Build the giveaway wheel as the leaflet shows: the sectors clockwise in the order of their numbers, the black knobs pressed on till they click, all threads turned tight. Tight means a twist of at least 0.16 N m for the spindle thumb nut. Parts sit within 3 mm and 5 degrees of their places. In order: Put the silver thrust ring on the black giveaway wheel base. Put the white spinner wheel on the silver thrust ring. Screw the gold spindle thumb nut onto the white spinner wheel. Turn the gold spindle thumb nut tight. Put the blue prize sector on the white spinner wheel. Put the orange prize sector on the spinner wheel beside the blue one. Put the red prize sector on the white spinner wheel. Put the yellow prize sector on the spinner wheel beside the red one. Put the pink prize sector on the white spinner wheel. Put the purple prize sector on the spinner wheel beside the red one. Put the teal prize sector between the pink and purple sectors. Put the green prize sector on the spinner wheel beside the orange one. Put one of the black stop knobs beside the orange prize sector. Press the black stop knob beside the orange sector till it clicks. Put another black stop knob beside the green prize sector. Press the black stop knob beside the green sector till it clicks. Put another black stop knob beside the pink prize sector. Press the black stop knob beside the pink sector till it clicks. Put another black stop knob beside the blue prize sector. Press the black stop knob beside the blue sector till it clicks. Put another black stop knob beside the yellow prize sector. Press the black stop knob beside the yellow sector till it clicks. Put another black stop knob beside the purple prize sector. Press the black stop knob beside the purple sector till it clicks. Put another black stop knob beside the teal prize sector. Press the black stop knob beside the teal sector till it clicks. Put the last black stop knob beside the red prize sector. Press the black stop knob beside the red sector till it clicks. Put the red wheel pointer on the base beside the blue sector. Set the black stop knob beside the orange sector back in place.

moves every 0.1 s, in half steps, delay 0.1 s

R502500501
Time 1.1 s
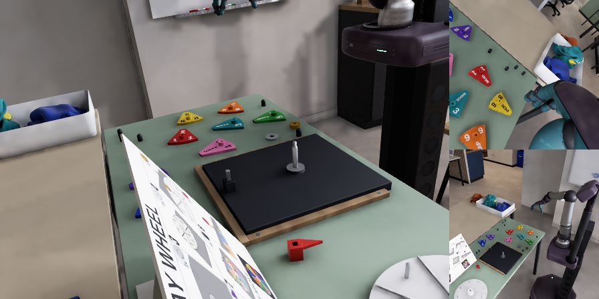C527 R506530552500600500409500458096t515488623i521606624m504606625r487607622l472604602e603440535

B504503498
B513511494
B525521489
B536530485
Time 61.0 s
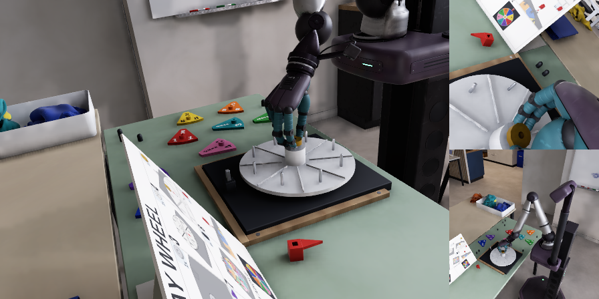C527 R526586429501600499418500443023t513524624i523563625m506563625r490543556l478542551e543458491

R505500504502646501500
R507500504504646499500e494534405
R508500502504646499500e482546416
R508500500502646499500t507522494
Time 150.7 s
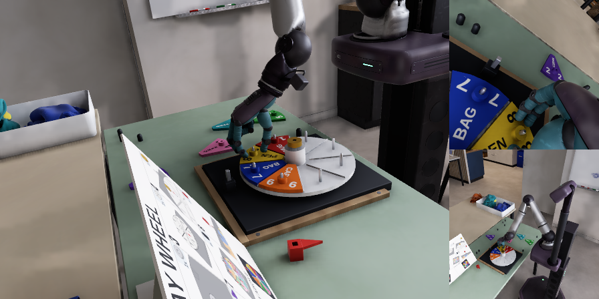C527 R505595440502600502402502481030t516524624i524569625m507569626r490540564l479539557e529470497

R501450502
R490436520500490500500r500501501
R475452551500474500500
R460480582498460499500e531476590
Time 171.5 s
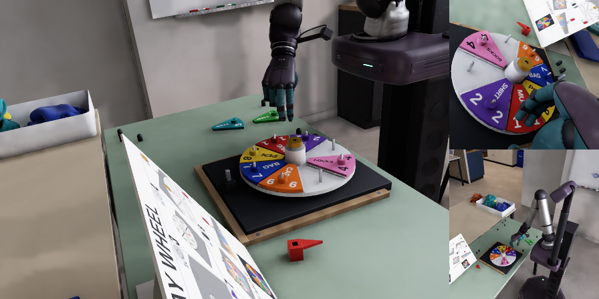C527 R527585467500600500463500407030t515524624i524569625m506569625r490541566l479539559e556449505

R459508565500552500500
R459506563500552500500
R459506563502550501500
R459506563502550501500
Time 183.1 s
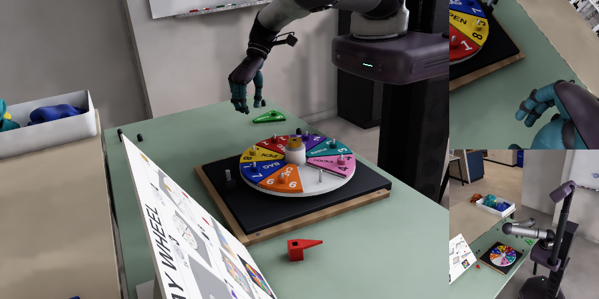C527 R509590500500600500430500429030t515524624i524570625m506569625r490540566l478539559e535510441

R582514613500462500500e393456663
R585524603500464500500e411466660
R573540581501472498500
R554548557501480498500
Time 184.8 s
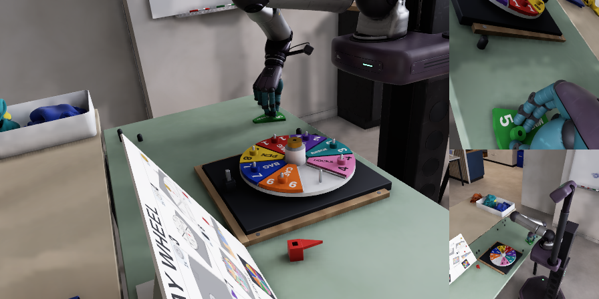C527 R526605521500600500449500414016t515530624i524561625m506560626r490540566l478539559e514512474

Rt500498500i500496500m500500499
Ri500495500m500501499
Ri500495500
Rt500502500i500499500m500499500
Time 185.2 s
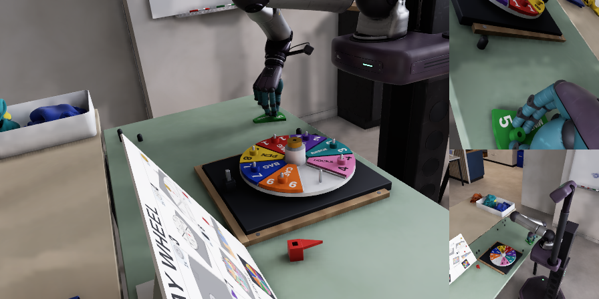C527 R526605521500600500449500414015t515528624i524557626m507559625r490540566l478539559e514512474

Rt500508499i499499499m500497499r500500499l501500499
Rt501510498i499499499m499496499r500500497l501500497
Ri499497499
Rt501508498i499495498m500495498r500500497l500500497
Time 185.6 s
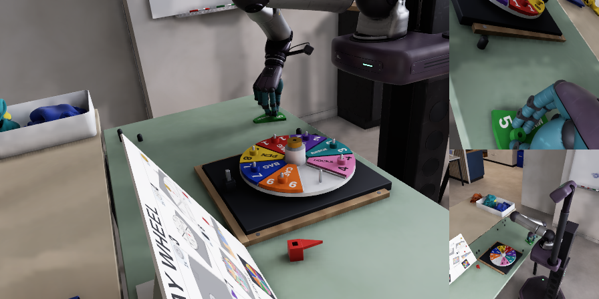C527 R526605521500600500449500414012t515531624i524557625m506558625r490540564l479540557e514512474

Rt501509498i499494498m500494498r500500497l500500498
Rt501510498i499494498l500501498
Rt501511497r500500497l501501498
Rl500501498
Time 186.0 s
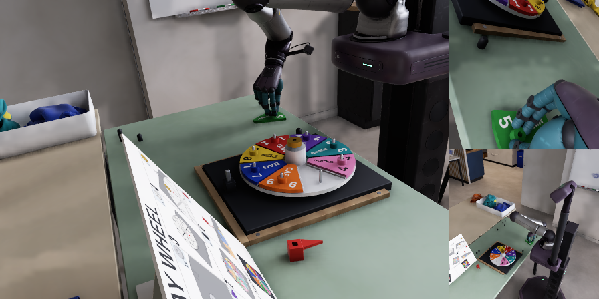C527 R526605521500600500449500414011t515531624i524556625m506557625r490540560l479540554e514512474

R502496501r500501497l500501498
R502470501e507486491
R501438498l500501498e516458482
R491406487500506500500t500510497r499501498e536404475
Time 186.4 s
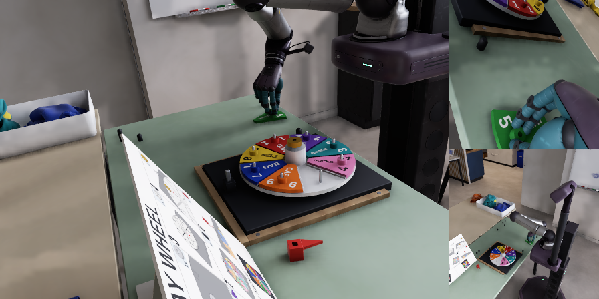C527 R526601521500600500449500414011t515531624i524556625m506558625r490541557l478542552e514510473

R482394470500514500500e558380458
R465408446500528500500e577386428
R453434422500538500500t501510497m500494497r500502499e594414398
R446458406500544500500e606438383
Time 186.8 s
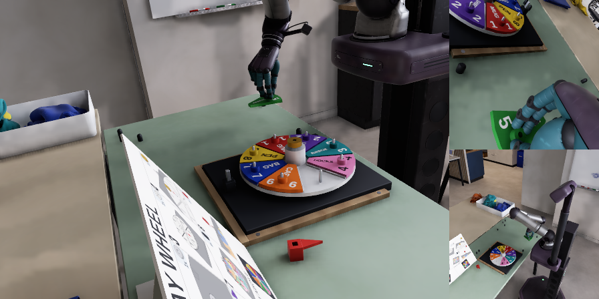C527 R521587514500600500439500421011t515531624i524556625m506558625r490542556l478542551e525492463

R444474397500548500500e619450380
R450480392499550502500t502511497e633458382
R455484387499550502500t502513497m499493497e650462389
R465484382499550502500t502515496i499494498e666466398
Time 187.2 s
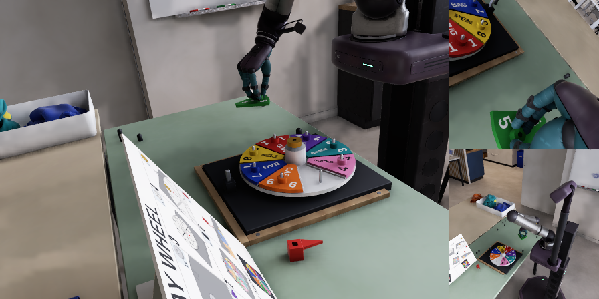C527 R512583497501600500420501440011t515531624i524556625m507557625r490543555l478542551e545485444

R473484376499550502500i498493497m499492496e683470411
R482484372499550502500
R489484370499550502500
R500484369499548502500
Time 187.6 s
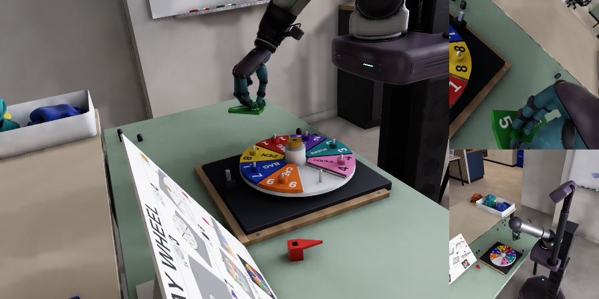C527 R509581477501600500407501464010t515531624i523556625m506557625r490543555l478542551e575480432

R506486369500548500500
R515486375500546500500e642452528
R520488387502542501500e597434554
R518488399501536502500e569446551
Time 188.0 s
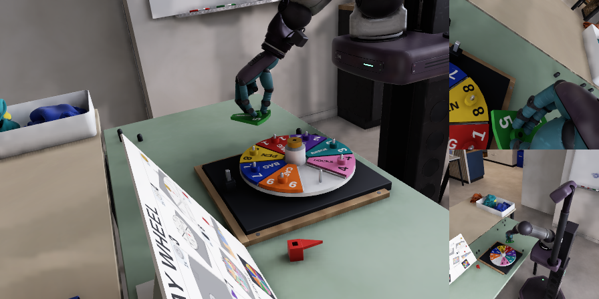C527 R511579456502600500401502489010t515531624i523556625m506557625r490543555l478542551e599472435

R518488416499528504500e585512501
R516488430499524504500e597560467
R519490441499520502500
R519492447499520502500t500511497i500495498m500494497
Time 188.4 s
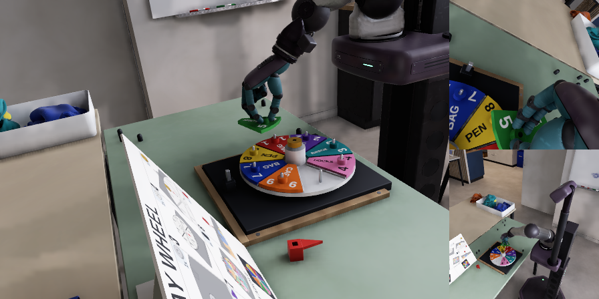C527 R513578443500600500400500503010t515531624i523556625m506557625r490543555l478542551e612476434

R522492446500524500500t500510497
R536490425500532500500i499496499
R553488403500540500500t501510497e623660477
R569488389500544500500t501511497
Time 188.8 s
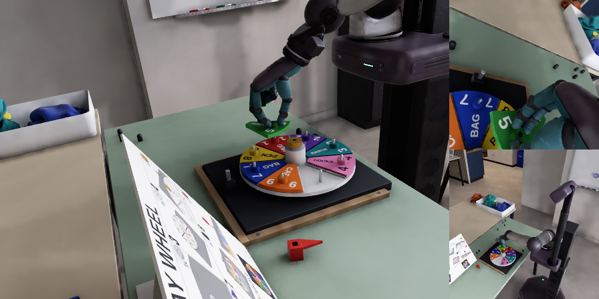C527 R518576431501600500402501518011t514531624i524556625m506558625r490543555l478542551e629495429

R576492386499546502500t502512497i499495498m500493497
R579508389500546500500t502514496i499494498m499492496
R572528400500542500500t502515495i499493497e535596502
R556552427500532500500
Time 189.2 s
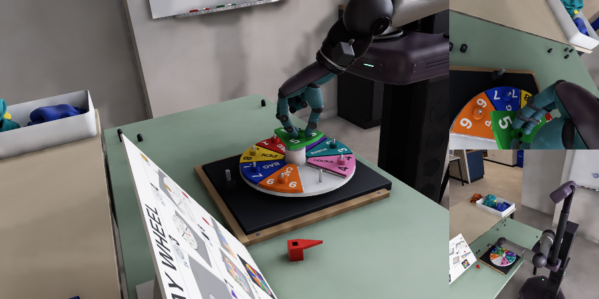C527 R531577413500600500409500542010t515531624i524556625m506557625r490543555l478542551e642514429

R536562454500522500500
R519550478t501514496m500492496
hold
Rt501511497i498495498m500493497
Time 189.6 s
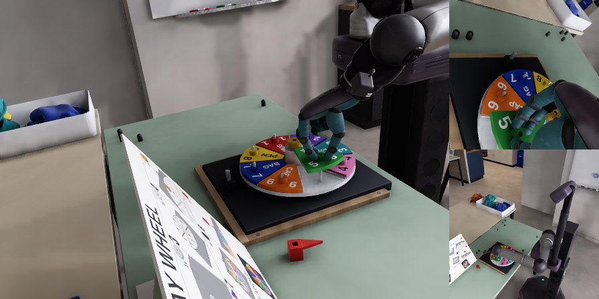C527 R536585407499600501414499551010t514532624i524556625m506557625r490543555l478542551e643522429

Rt502509498i499496499m500494498
hold
hold
R498498501498506499500t501510497
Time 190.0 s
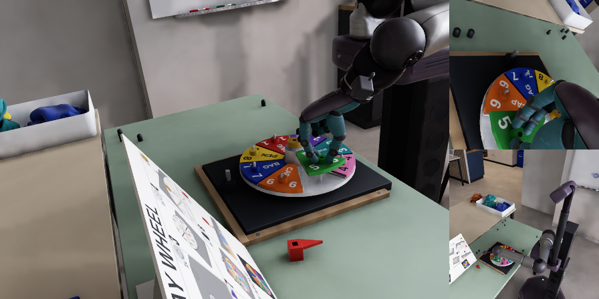C527 R536585407500600500414499551010t515531624i524556625m506557625r490543555l478542551e642522429

R498498501498516499500
R496496501500524500500
R498496501500526500500
R498496501500520500500
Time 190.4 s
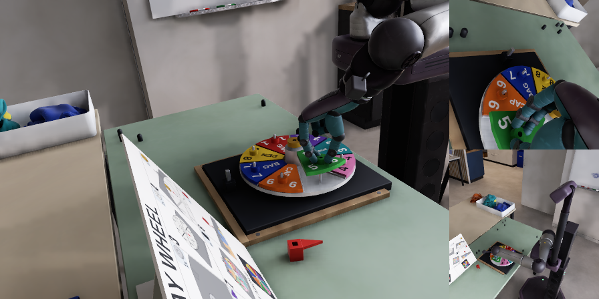C527 R535585407500600500419500559010t515531624i524556625m506557625r490543555l478542551e640523427

R499498502
hold
hold
hold
hold
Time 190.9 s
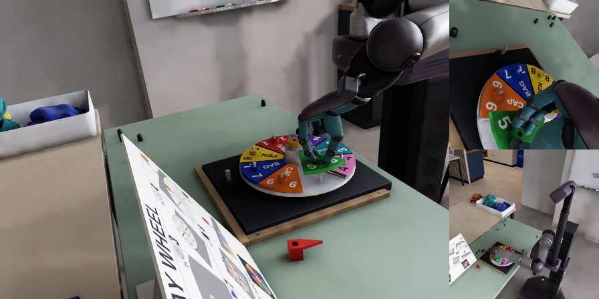C527 R535585407500600500423500563010t515531624i524556625m506557625r490543555l478542551e639523427

R502500501504496501500
R502502501507494504500
R502508501
R502512501503496503500
R501514502
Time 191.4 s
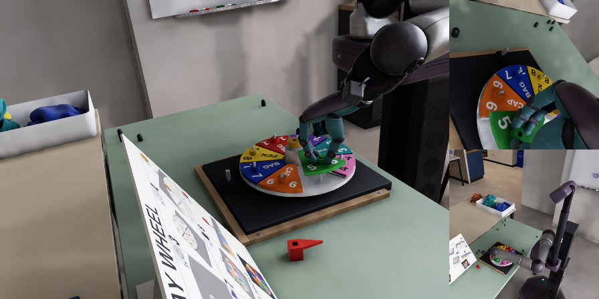C527 R535586407498600503421496561010t515531624i524556625m506557625r490543555l478542551e640525427

R501514502
R499514502e501516498
R499514502
R499514502
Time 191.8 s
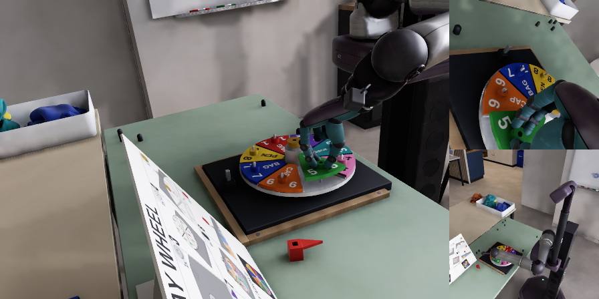C527 R535589407498600503421496561010t515532624i524556625m506557625r490543555l478542551e640527427

R499512502i498494498m500494497
R499514502
R501514502
R501514502
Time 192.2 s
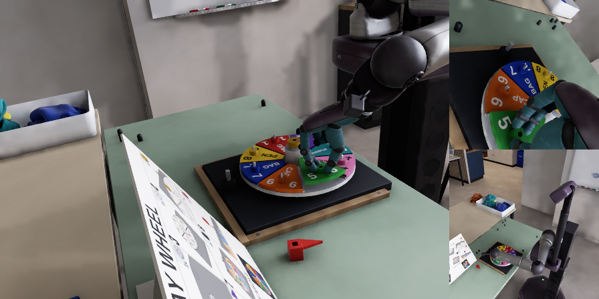C527 R535591407498600503421496561010t515531624i524556625m506557625r490543555l478542551e640528427

R501514502
R502514501
R500514500
R500510500
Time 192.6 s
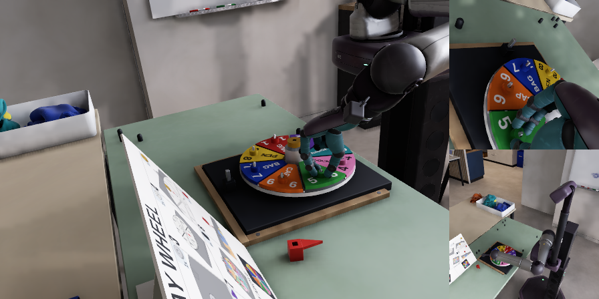C527 R535594407498600503421496561010t515531624i524556625m506557625r490543555l478542551e640529427

R499506502
hold
hold
hold
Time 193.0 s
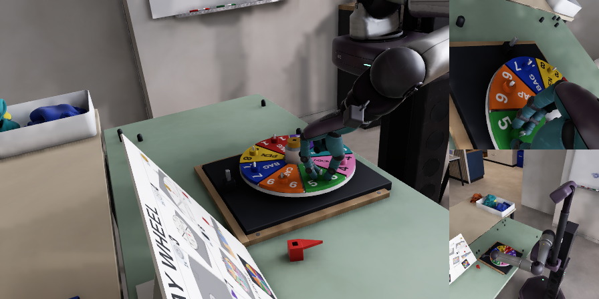C527 R535594407498600503421496561010t514531624i523556625m506557625r490543555l478542551e640530427

R501492502
R501486502
R501484502495500503500
R501490504490500506500
R501504504
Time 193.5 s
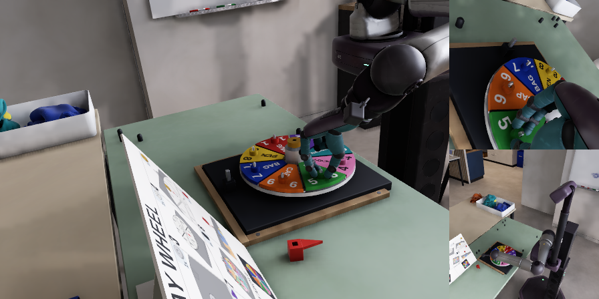C527 R535593407497600502421497561010t514531624i523556625m506557625r490543555l478542551e641529428

R501514502
R501516502
Re503514503
hold
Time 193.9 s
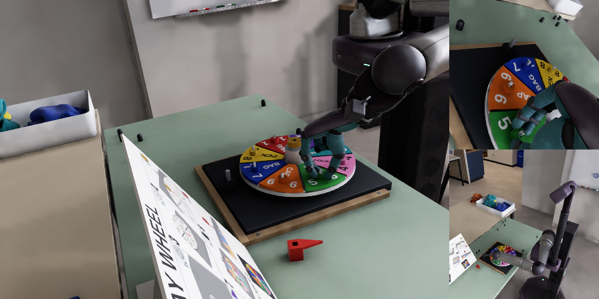C527 R535595407495600499421497561010t514531624i523556625m506557625r490543555l478542551e642530428

hold
hold
hold
Rt501512497m500494497
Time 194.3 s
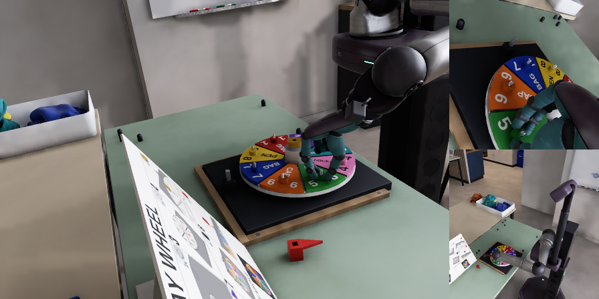C527 R535595407495600499421497561011t514531624i523556625m506557625r490543555l478542551e642531428

Rt501506499i499497499m500497499
Rt500499500i500499500m500500501
R499498502t500498500i500502500m500502500
Rt500496500i500504500m500504500
R500482500t500492500i501513500m500511500r500499502l500499501
R499452502t501491500i500513500m500512500r500496504l500500503
R480438496500492500500i500508500m500507500r500499505l500499503
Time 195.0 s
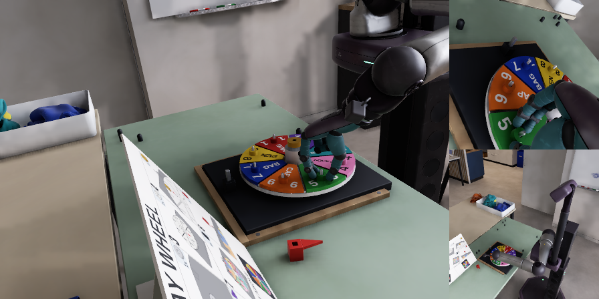C527 R535594407496600499421497561025t514525624i524565626m506565625r490542557l478541552e642529428

R446446491500478500500t501501500r500499503l501498506e466466480
R413468486501464498500t500507500i500497500m500498500r500500506l501498506e443472467
R390490479501456498500t501512498i500494499m500495499r500499504l501499503
R381502479501452498500t500503500i500498500m500499500r500500504l500500502
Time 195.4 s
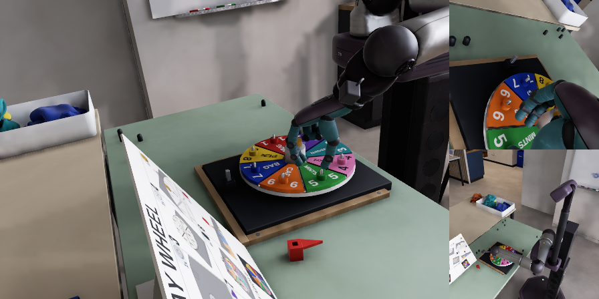C527 R527586405496600499414498550028t515525624i524568625m506568625r490540563l479539558e635523424

R379512478501450498500t500506499i499496499m500497499r500500501l500500499
R379514478501450498500t499497501i500502500m501501500r500500502l500500501e391462467
R379514478500450500500m501501501r500500501e385462472
R377514478500450500500e377464478
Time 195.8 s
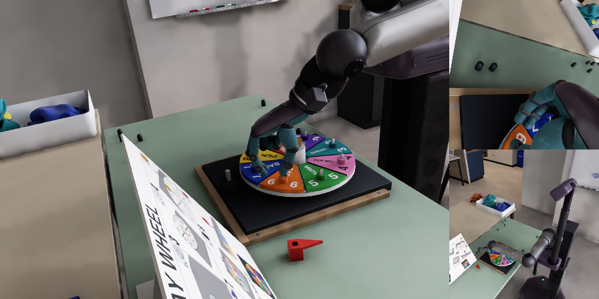C527 R508588401499600499403499525022t515529624i523566625m506566624r490540566l478539559e617517418

R377514478500450500500
R377518478500450500500t500499500
R379524478500450500500
R390532479500454500500e360478510
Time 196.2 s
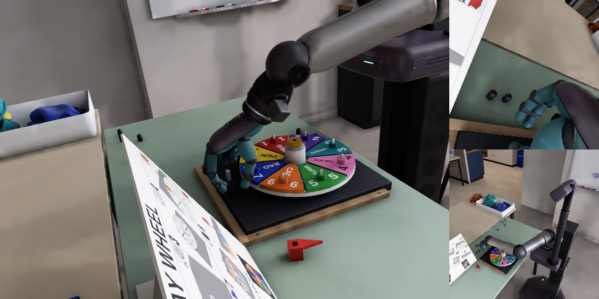C527 R488591397500600500400500497026t515527624i524567625m507568626r490540566l478539559e595510416

R407540482500460500500e378496513
R433538487500472500500
R462526493498484501500
hold
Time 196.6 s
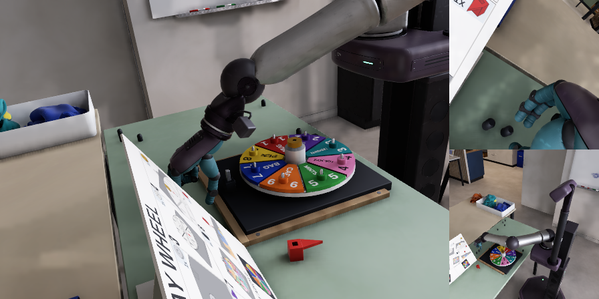C527 R473597393501600501403501477026t515527624i524567625m507568626r490540566l478539559e578510418

hold
hold
R501498502500500500500
hold
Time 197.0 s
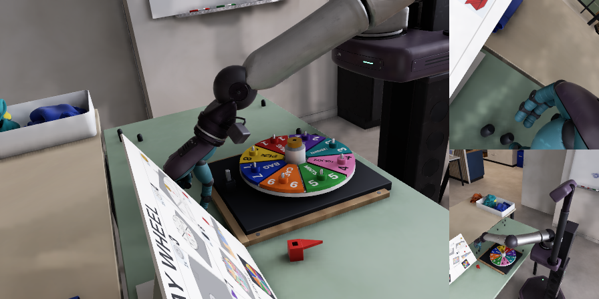C527 R472598393500600500403500475026t515527624i524567625m507568626r490540566l478539559e578510418

R501498502
R501502502
R501518502
R501536504t500504500i500496500m500494499e494528498
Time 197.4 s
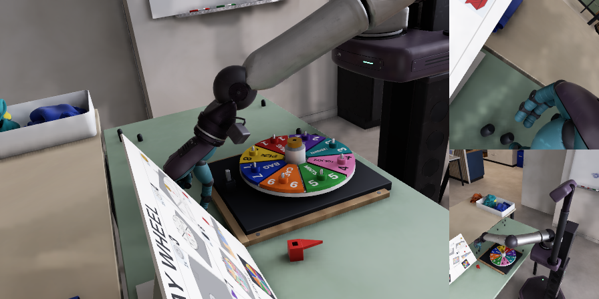C527 R472599393500600500403500475026t515527624i524567625m507568626r490540566l478539559e577510418

R501546504
R503542505t500504500i500496500m500495500
R501526502t500504500i500496500m500496500
Ri500496500m500496500
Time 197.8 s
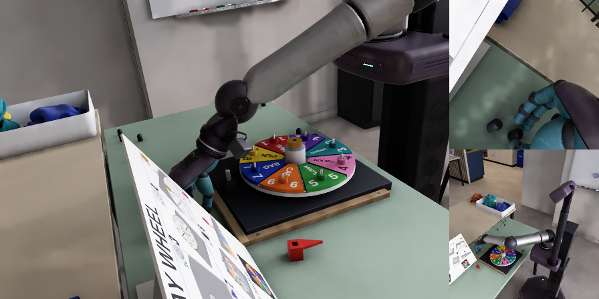C527 R472605393500600500403500475015t515531624i524562625m507561625r490540566l478539559e576514418

Rt500504500i500496500m500495500
Rt500504500i500496500m500495500
Rt500499500i500496500m499500500
Ri500495500
